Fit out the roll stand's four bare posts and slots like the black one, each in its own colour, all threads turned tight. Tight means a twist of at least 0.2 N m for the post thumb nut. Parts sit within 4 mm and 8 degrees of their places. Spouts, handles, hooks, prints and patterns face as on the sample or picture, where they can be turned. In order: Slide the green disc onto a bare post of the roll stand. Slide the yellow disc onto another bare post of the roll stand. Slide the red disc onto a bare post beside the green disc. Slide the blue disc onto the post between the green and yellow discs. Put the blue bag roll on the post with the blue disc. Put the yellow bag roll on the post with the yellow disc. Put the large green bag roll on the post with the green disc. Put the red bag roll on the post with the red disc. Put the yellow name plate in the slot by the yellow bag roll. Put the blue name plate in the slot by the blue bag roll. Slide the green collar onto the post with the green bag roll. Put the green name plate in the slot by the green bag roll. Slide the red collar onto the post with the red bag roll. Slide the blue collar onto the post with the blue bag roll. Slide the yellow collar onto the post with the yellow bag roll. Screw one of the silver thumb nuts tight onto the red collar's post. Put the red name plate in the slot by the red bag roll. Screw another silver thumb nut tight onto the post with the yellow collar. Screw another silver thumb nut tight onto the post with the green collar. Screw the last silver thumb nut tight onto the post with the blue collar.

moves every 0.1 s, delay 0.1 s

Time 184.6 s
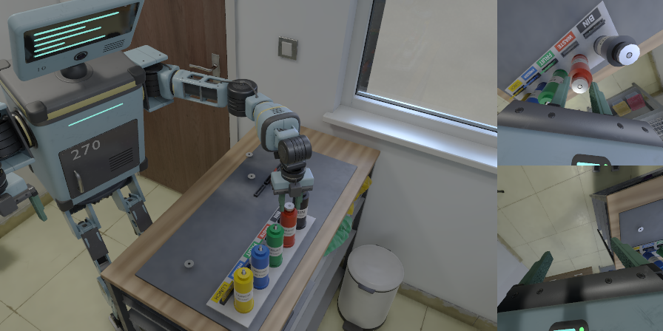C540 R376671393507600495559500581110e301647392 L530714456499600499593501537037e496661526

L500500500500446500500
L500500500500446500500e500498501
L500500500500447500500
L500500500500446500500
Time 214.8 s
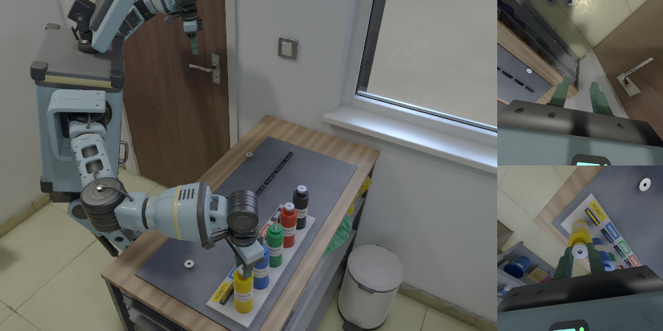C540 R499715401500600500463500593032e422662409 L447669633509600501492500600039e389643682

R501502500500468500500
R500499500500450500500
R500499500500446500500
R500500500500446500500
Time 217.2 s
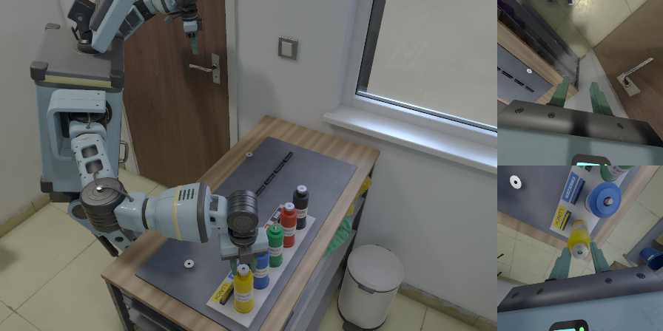C540 R499715401500600500593500537037e421662409 L447669633509600501493500600039e389642682

R500500500500447500500
R500500500500447500500
R500500500500450500500
R500500500500469500500
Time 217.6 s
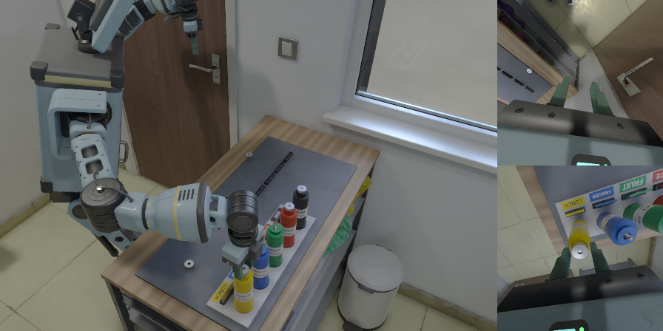C540 R499715401500600500538500592037e421663409 L447669633509600501493500600039e389642682

R500500500500489500500
hold
hold
R500500500500523500481
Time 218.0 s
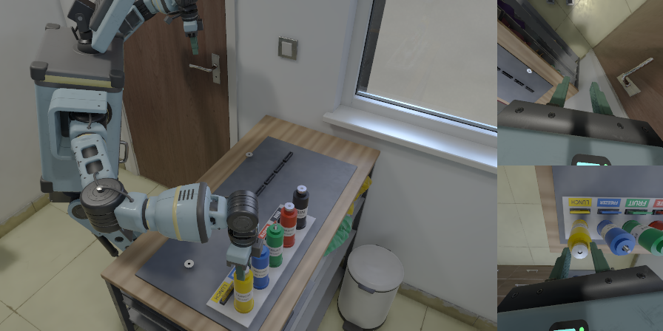C540 R499715401500600500529500596037e421663409 L447669633509600501493500600039e389642682

R500500500500546500500
R500500500500554500500
R500500500500554500500
R500500500500554500500
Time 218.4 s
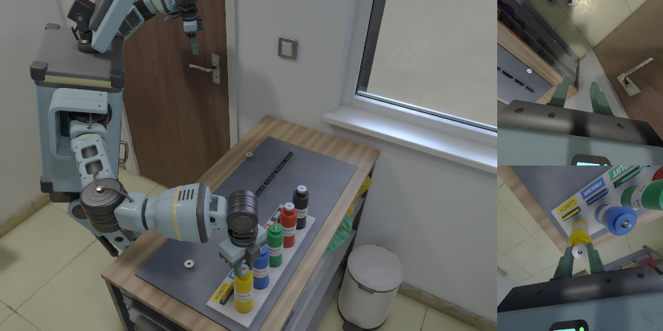C540 R499715401500600500587500550026e421663409 L447669632509600501493500600039e389642682

R500500500500554500500
R500501500500554500500
R500501500500554500500e501496499
R500501500500554500500
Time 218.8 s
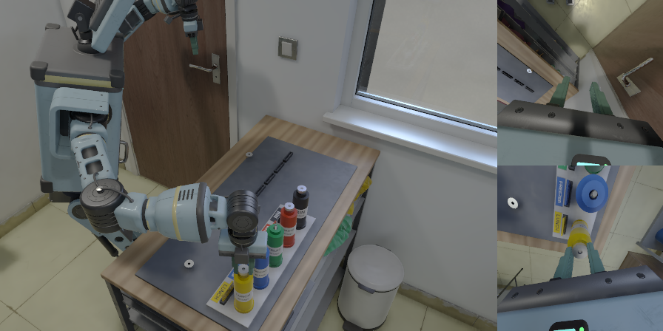C540 R499715401500600500598500481026e421663409 L447669633509600501493500600039e389642682

R500501500500554500500
R500501500500554500500
R500501500501554500500
R500501500501554500500
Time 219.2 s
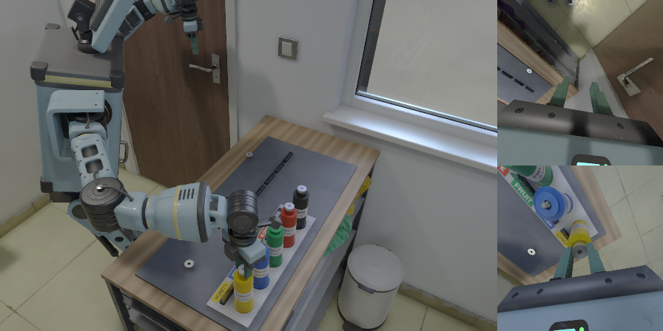C540 R499715401500600500544500410026e421662409 L447669633509600501493500600039e389642682

R500501500500554500500
R501501500500554500500
R500501500501554500500
R500501500500553500500
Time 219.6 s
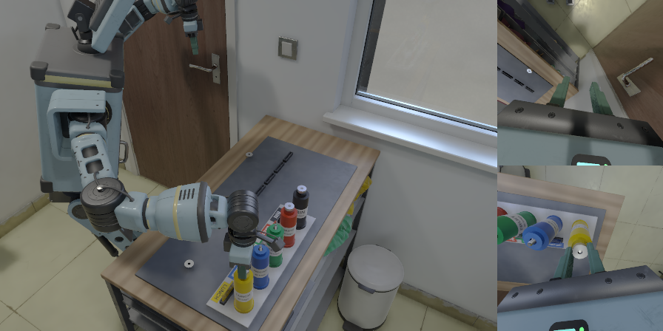C540 R499715401500600500464500407026e422662409 L447669633509600501493500600039e389642682

R500501500500553500500
R500501500500554499500
R500501500500554500500
R501501500500554500500
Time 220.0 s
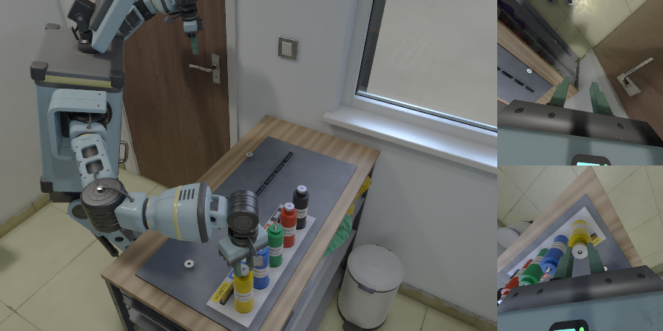C540 R499715401499600500408499462026e422663409 L447669633509600501492500600039e389642682

R501501500500554499500
R500501500500554499500
R500501500500554499500
R500501500500553500500
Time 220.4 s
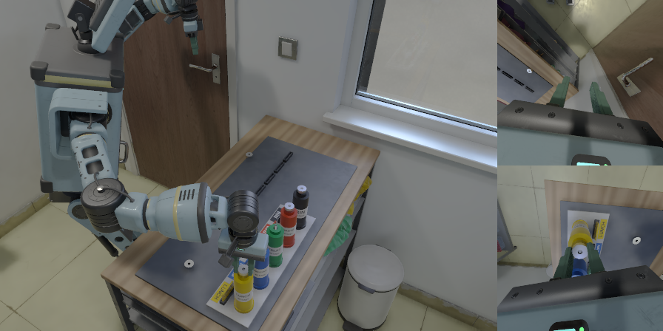C540 R499715401500600500409500541026e422663409 L447669633509600501493500600039e389642682

R501501500500554500500
R501501500500554500500
R500501500500546500510e499496499
R500501500500508500500
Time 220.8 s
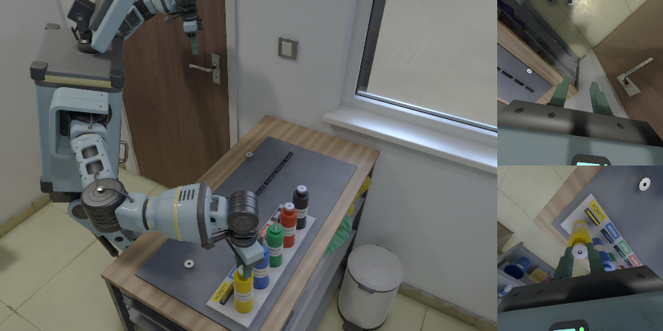C540 R499715401499600500464500593035e422662409 L447669633509600501493500600039e389642682

R501500500500468499500
R500500500500450500500
R500499500500447500500
R500500500500446500500
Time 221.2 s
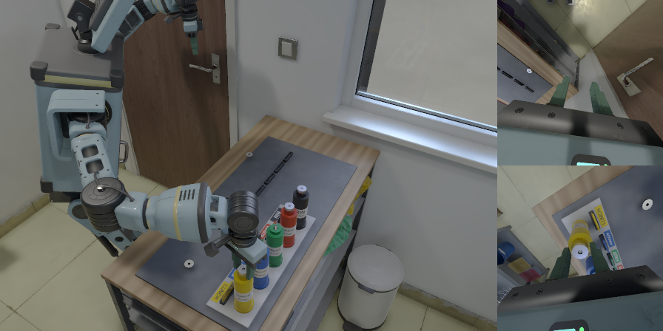C540 R499715401500600500416500555036e422662409 L447669633509600501492500600039e389642682

R500500500500446500500
R500500500500446500500
R500500500500447499500
R500500500500446499500
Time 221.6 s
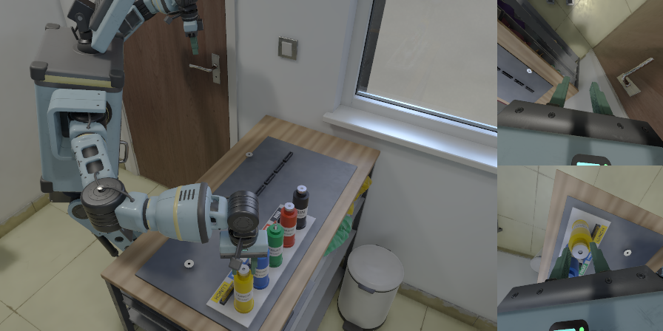C540 R499715401500600500403500476036e422662409 L447669633509600501492500600039e389642682

R500500500500446500500
R500500500499446500500
R500500500500447500500
R500500500500447500500
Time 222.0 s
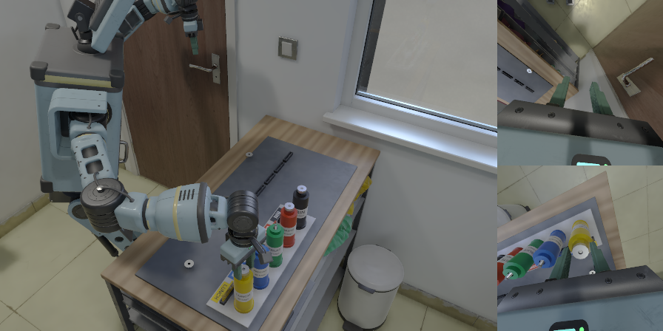C540 R499715401500600500451500413036e422663409 L447669633509600501493500600039e389642682

R500500500500446500500
R500500500500446500500
R500500500500446500500
R500500500500446500500
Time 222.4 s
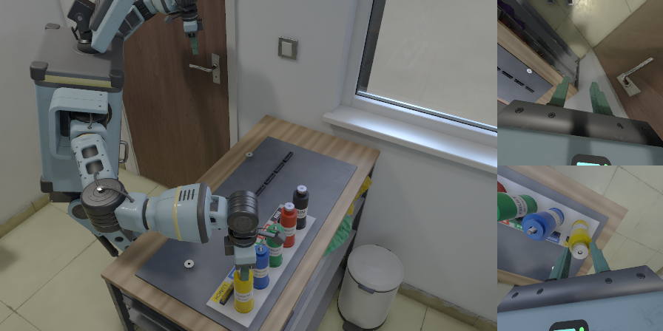C540 R499715401500600500520500402036e422663409 L447669633509600501493500600039e389642682

R500500500500446500500
R500500500500446500500
R500500500500447500500e499496499
R500500500500447500500
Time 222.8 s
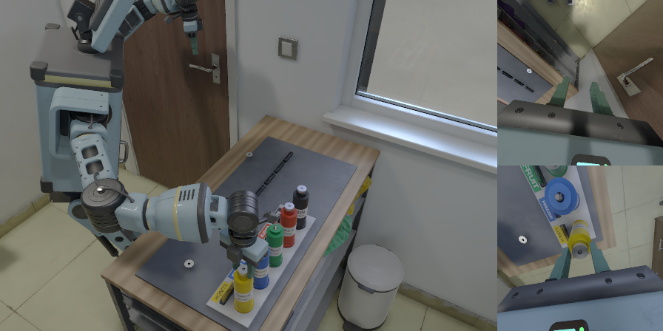C540 R499715401500600500590500456036e422662409 L447669633509600501493500600039e389642682

R500499500500446499500
R500500500500445500500
R500500500500446500500
R500500500500446500500
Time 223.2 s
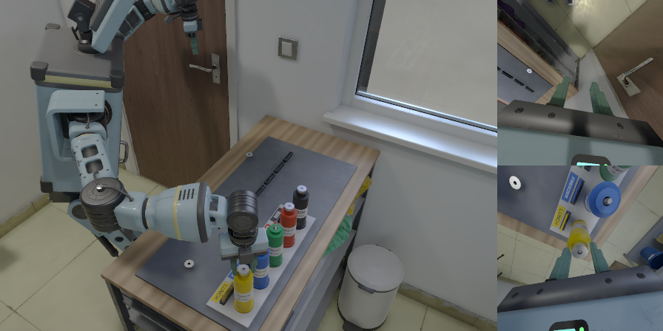C540 R499715401500600500593500537036e421662409 L447669633509600501493500600039e389642682

R500500500500447500500
R500500500500447500500
R500500500500450500500
R500500500500469500500
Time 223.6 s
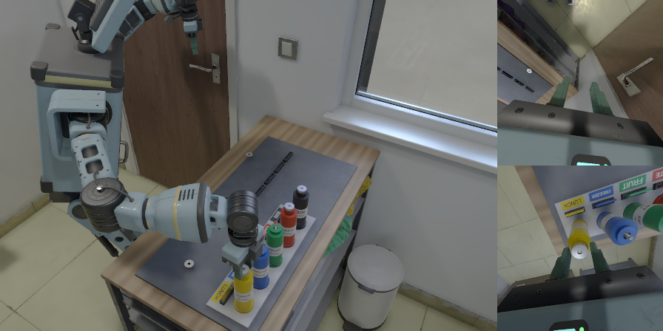C540 R499715401500600500540500592036e421662409 L447669633509600501493500600039e389642682

R500500500500489500500
hold
hold
R500500500500523500482
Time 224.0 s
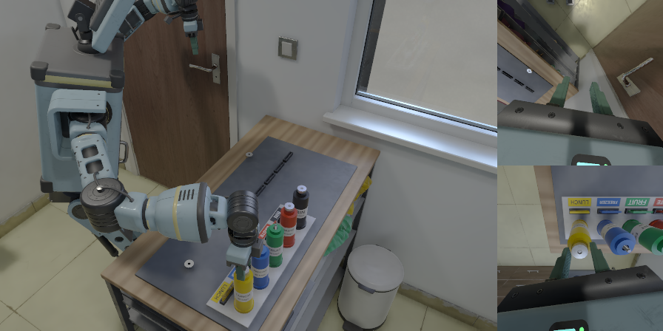C540 R499715401500600500530500595036e421662409 L447669633509600501492500600039e389642682

R500500500500545500500
R500500500500553500500
R500500500500554500500
R500500500500554500500
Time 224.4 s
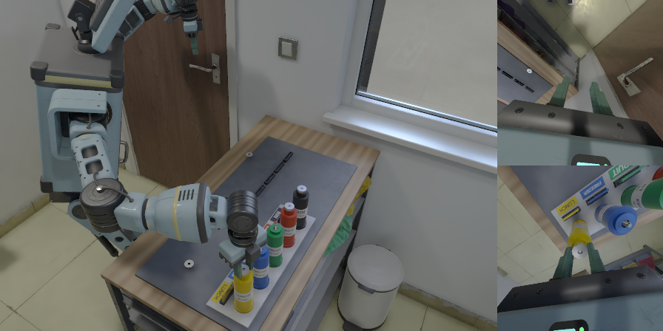C540 R499715401500600500587500550027e421663409 L447669632509600501493500600039e389642682

R500500500500554500500
R500500500500553500500
R500500500500554500500
R500500500500554500500
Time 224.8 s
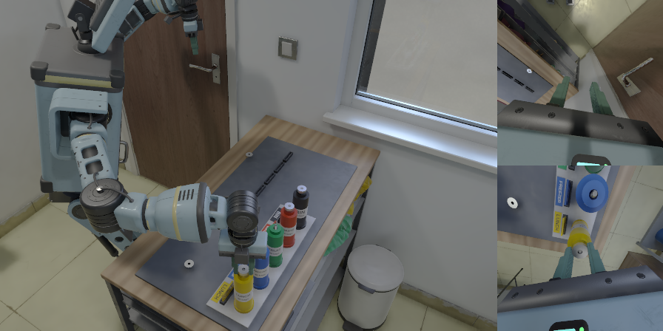C540 R499715401500600500598500481027e421663408 L447669633509600501492500600039e389642682

R500500500500554500500
R501500500501554500500e501497500
R501500500501553500500
R501500500501554500500
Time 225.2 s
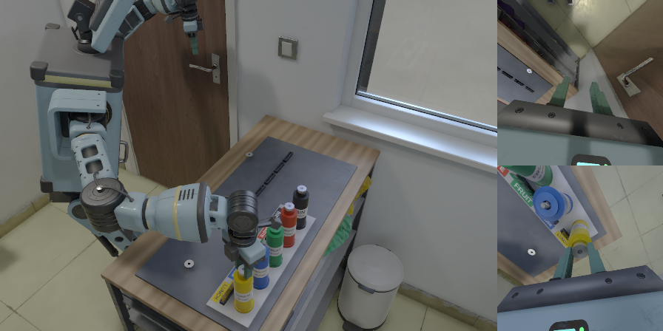C540 R499715401500600500544500410027e422662409 L447669633509600501493500600039e389642682

R500500500501554500500
R501500500501554500500
R501500500501554500500
R501500500500553499500
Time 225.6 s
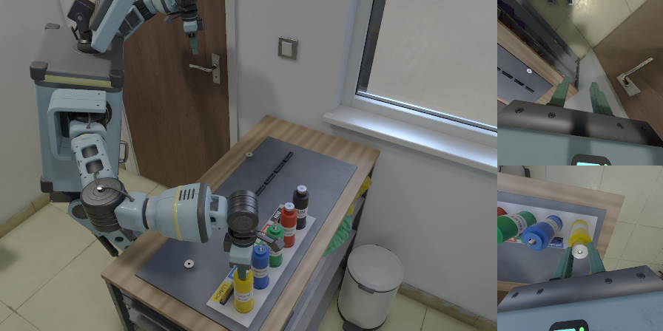C540 R499715401500600500474500403027e422662409 L447669633509600501493500600039e389642682

R501500500500554499500
R501500500500554499500
R501500500500553499500
R501500500500553499500
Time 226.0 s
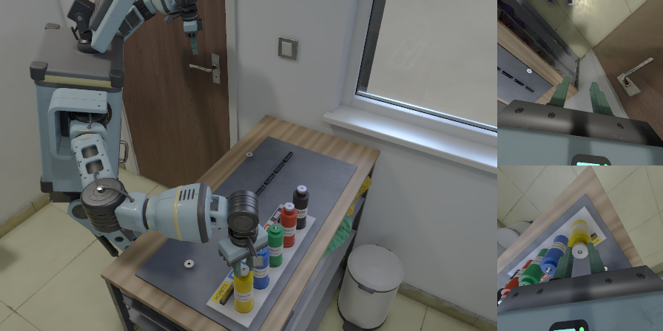C540 R499715401499600500408499462027e422663409 L447669633509600501493500600039e389642682

R501500500500554499500
R500500500500554499500
R500500500500553499500
R500500500500554499500
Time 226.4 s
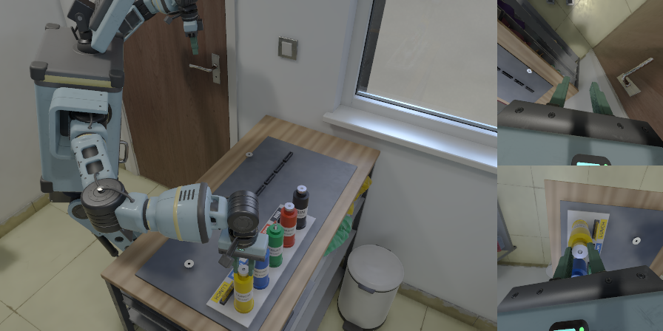C540 R499715401499600500405499532027e422663409 L447669632509600501493500600039e389642682

R500500500500554499500
R500500500500554500500e499496499
R500500500500546500510
R500500500500509500509
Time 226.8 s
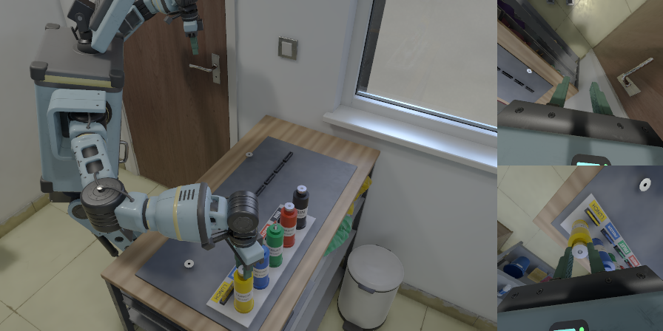C540 R499715401500600500463500593028e422662409 L447669633509600501492500600039e389642682

R500500500500468500500
R500500500500449500500
R500500500500446500500
R501500500500447499500
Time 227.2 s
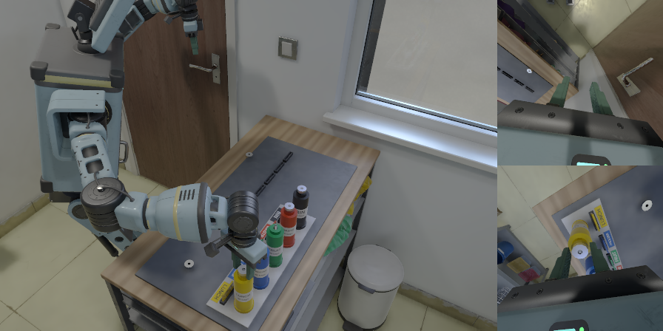C540 R499715401500600500416499554036e422662409 L447669633509600501493500600039e389642682

R500500500500446499500
R500500500500446500500
R500500500499446500500
R500500500499446500500
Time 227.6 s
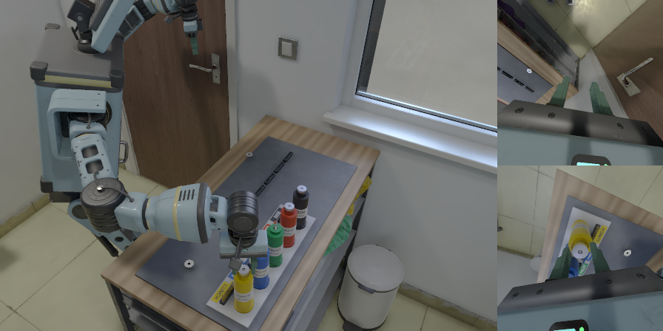C540 R499715401500600500403500475036e422662409 L447669633509600501492500600039e389642682

R500500500500447500500
R500500500500447500500
R500500500500446500500
R500500500500446500500
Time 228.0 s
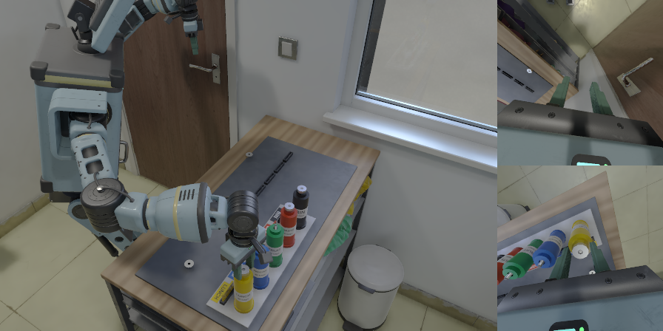C540 R499715401500600500451500413036e422663409 L447669633509600501493500600039e389642682

R500500500500446500500
R500500500500447500500
R500500500500446500500
R500500500500446500500
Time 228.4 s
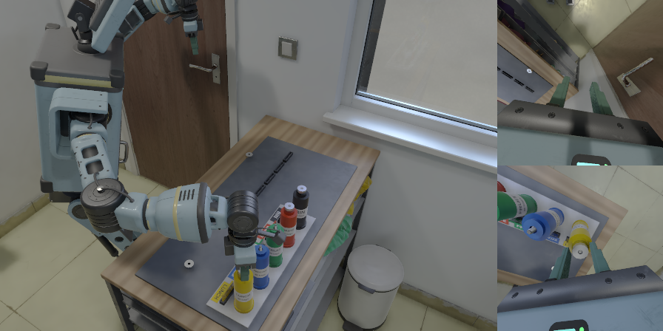C540 R499715401500600500531500405036e422663409 L447669633509600501493500600039e389642682

R500500500500447500500
R500500500500447500500
R500500500500446500500e500496499
R500500500500446500500
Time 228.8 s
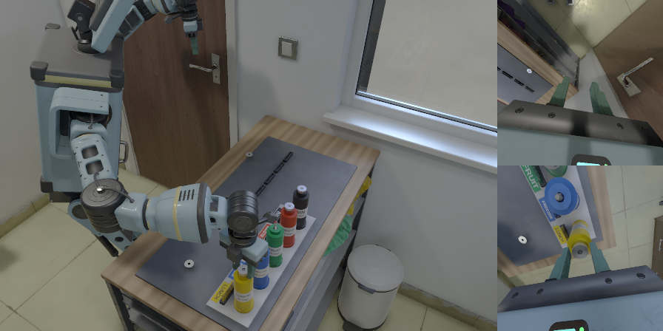C540 R499715401500600500590500457036e422662409 L447669633509600501493500600039e389642682

R500499500500446500500
R500501500500446500500
R500500500500446500500
R500500500500446500500
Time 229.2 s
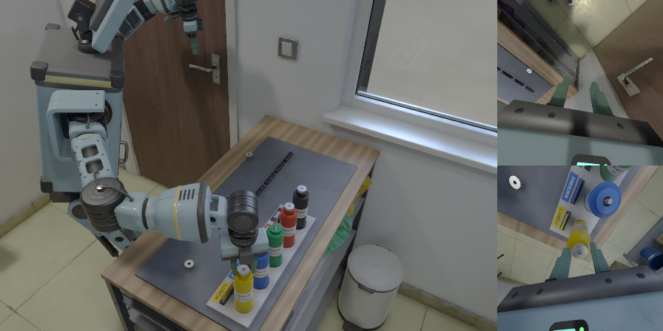C540 R499715401500600500593500537036e421662409 L447669633509600501493500600039e389642682

R500500500500447500500
R500500500500446500500
R500500500500450500500
R500500500500469500500
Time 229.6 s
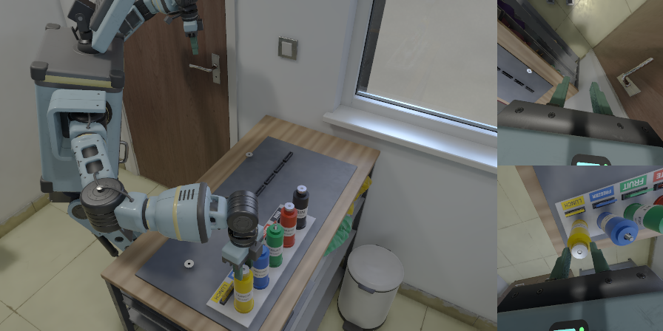C540 R499715401500600500539500592036e421662409 L447669633509600501493500600039e389642682

hold
hold
R500500500500500500500
hold
R500500500500504500482
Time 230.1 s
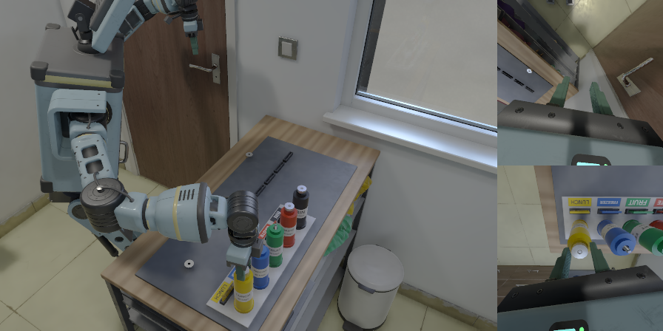C540 R499715401500600500530500596036e421662409 L447669633509600501492500600039e389642682

R500500500500523500500
R500500500500544500500
R500500500500553500500
R500500500500554500500
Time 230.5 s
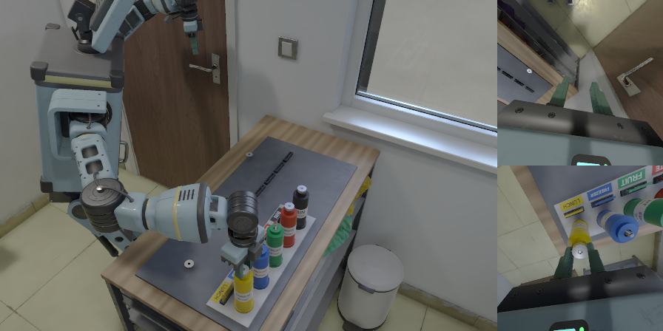C540 R499715401500600500575500566026e421663409 L447669632509600501493500600039e389642682

R500500500500555500500
R500500500500555500500
R500500500500554500500
R500500500500554500500
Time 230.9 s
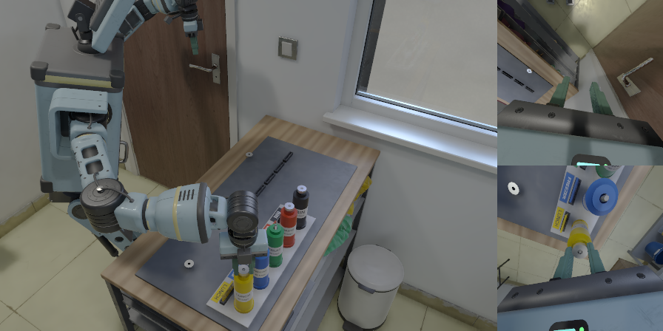C540 R499715401500600500600500499026e421663409 L447669633509600501493500600039e389642682

R500500500500554500500
R500500500500555500500
R501500500500555500500e500496500
R501500500500554500500
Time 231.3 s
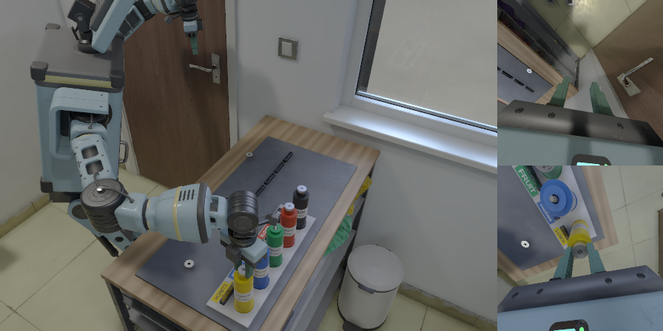C540 R499715401500600500559500419026e422662409 L447669633509600501493500600039e389642682

R501500500500555500500
R500500500500555500500
R500500500501554499500
R501500500500554499500
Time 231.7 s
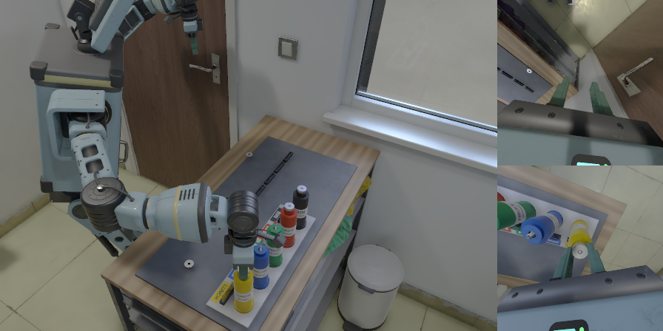C540 R499715401500600500480500402026e421662409 L447669633509600501492500600039e389642682

R501500500500555500500
R501500500501555500500
R501500500500554499500
R500500500500553499500
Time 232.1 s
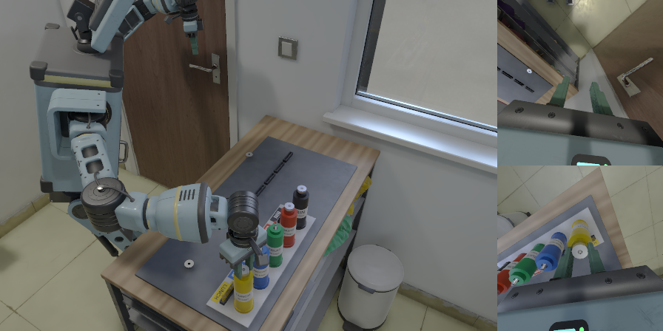C540 R499715401499600500414500449026e422662409 L447669633509600501493500600039e389642682

R500500500500546499500
R501500500500538500500
R501500500500535499500
R501500500500535499500
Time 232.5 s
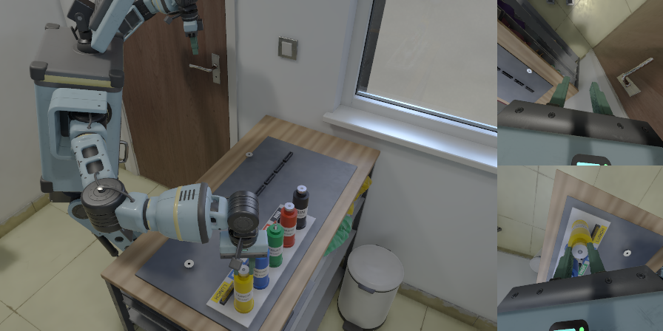C540 R499715401499600500400499502026e422663409 L447669633509600501493500600039e389642682

R500500500500534499500
R500500500500534499500
R500500500500534500500
R500500500500534500500
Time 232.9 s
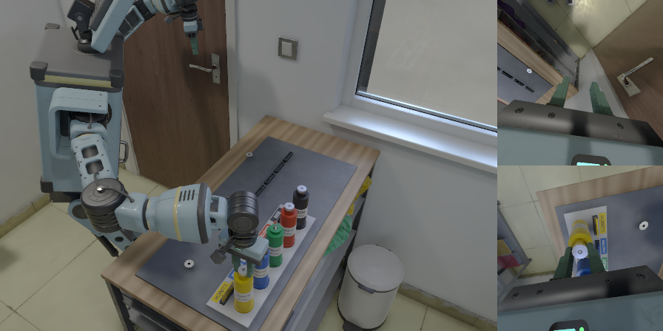C540 R499715401500600500418499558026e422663409 L447669632509600501492500600039e389642682

R500500500500534500500
R500500500500534500500
R500500500500534500500
R500500500500532500500
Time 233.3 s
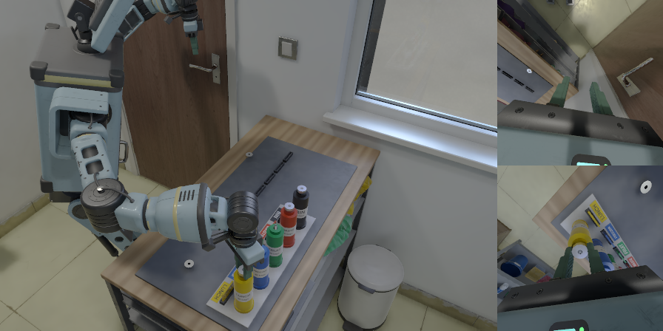C540 R499715401500600500458500591026e422663409 L447669633509600501492500600039e389642682

R500500500500520500500
hold
hold
R500500500500477500510
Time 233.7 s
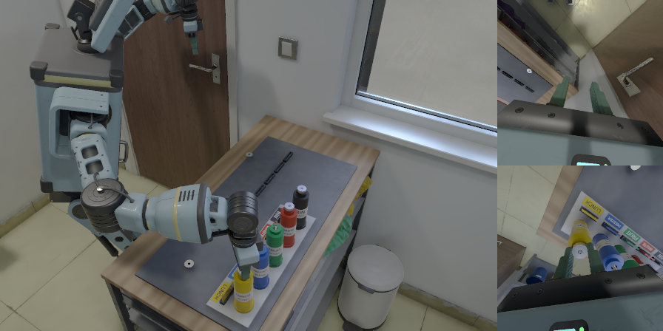C540 R499715401500600500474500597026e422663409 L447669633509600501492500600039e389642682

R500500500500455500500
R500500500500447500500
R500500500500446500500
R500500500500446500500
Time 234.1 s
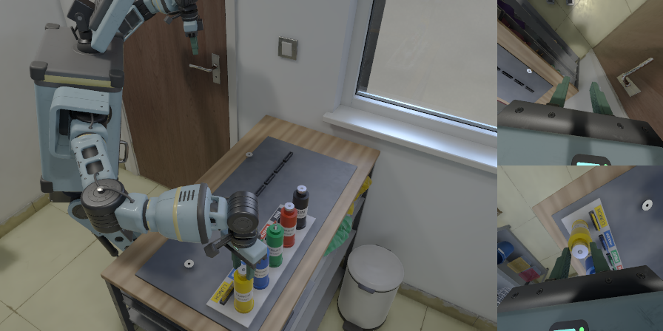C540 R499715401500600501416499554036e422663409 L447669633509600501492500600039e389642682

R500500500500447499500
R500500500500446499500
R500500500499446500500
R500500500499446500500
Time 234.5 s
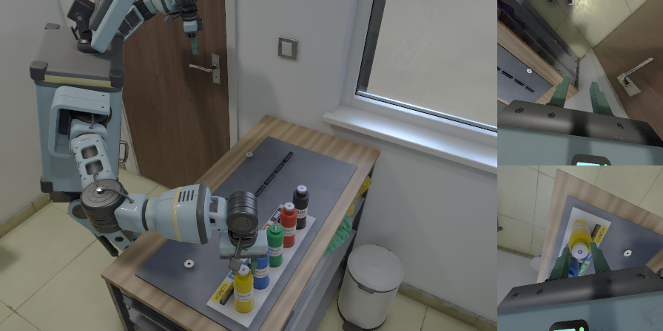C540 R499715401500600500401500485036e421663409 L447669633509600501493500600039e389642682

R500500500500446500500
R500500500500446500500
R500500500500447500500
R500500500500447500500
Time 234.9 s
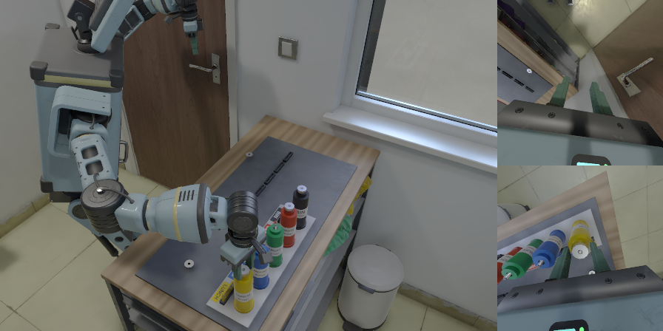C540 R499716401500600500452500412036e421664409 L447669633509600501493500600039e389642682

R500500500500446500500
R500500500500446500500
R500500500500447500500
R500500500500447500500
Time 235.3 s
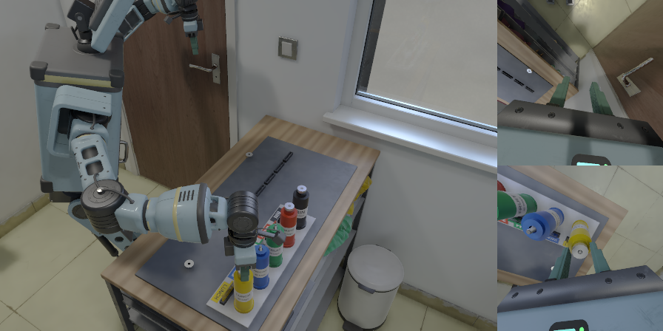C540 R499716401500600500531500405036e422664409 L447669633509600501492500600039e389642682

R500500500500446500500
R500500500500446500500
R500500500500446500500e500495499
R500500500500446500500
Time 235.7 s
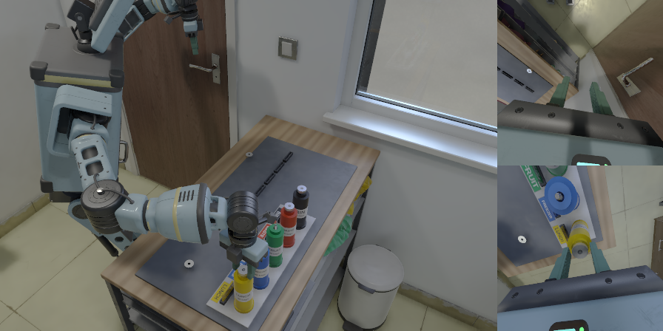C540 R499716401500600500590500456036e422663409 L447669633509600501492500600039e389642682

R500499500500444500500
R500500500500445500500
R500501500500446500500
R500500500500446500500
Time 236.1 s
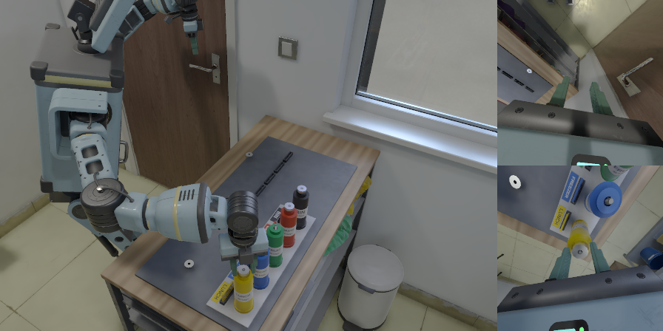C540 R499716401500600500593500537036e421663409 L447669633509600501493500600039e389642682

R500500500500446500500
R500500500500447500500
R500500500500453500481
R500500500500485500500
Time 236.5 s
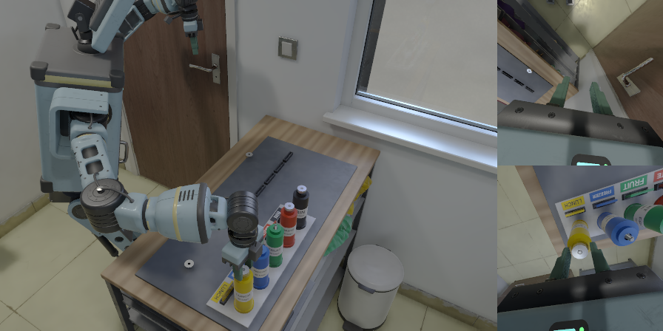C540 R499715401500600500540500592032e421663409 L447669633509600501493500600039e389642682

R500500500500519500500
R501500500500535500500
R501500500500538500500
R501500500500538500500
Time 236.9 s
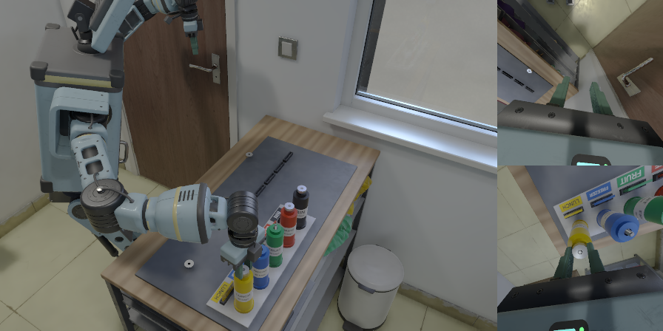C540 R499716401500600500573500568026e421663409 L447669633509600501493500600039e389642682

R500500500500537500500
R500500500500537500500
R500500500500538500500
R500500500500538500500
